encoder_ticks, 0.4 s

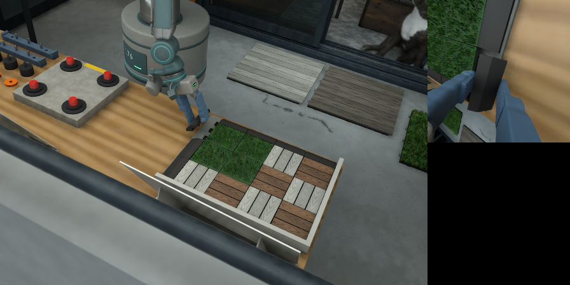R joints -53 40 131 106 21 110, 233 412 48, -13 40 -90, 28 -86 -43, 42. Torso joints 277. Base. Camera 963 1144 919, -55 -48 -68, -71 70 8
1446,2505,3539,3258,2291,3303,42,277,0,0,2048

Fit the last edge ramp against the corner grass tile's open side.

1421,2539,3502,3279,2287,3306,32,277,0,0,2048
